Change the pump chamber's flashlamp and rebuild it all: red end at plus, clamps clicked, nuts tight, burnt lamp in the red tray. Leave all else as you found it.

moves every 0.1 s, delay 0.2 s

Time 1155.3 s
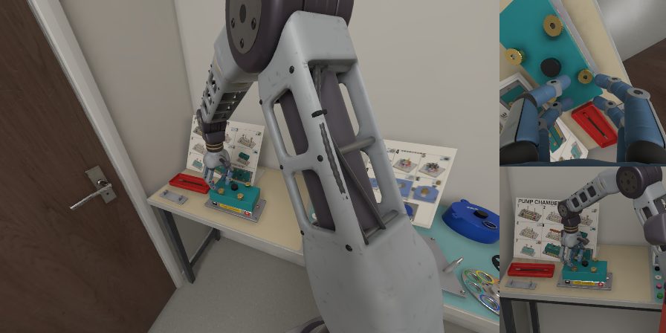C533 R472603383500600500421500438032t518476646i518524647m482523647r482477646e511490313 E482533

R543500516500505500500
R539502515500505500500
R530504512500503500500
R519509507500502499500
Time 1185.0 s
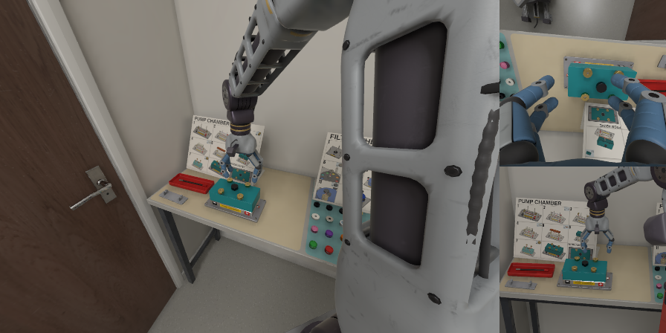C533 R494583369500600500404500527080t519452647i518548647m482547646r482453647e527477291 E482533

hold
hold
hold
hold
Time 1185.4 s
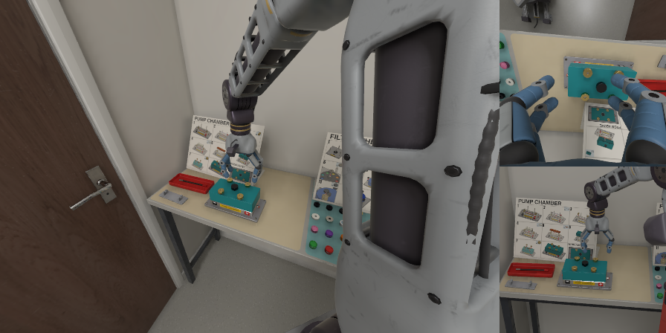C533 R494583369500600500404500527080t519452647i518548647m482547646r482453647e527477291 E482533

done
